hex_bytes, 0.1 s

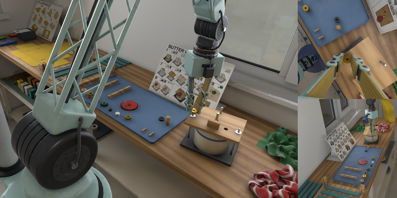R 224 540 815, 0 100 0, 97 0 24, 27. Base. Camera 716, 3 53 85, 100 -7 0

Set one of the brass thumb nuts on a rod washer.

805802822800800800FFD800800800
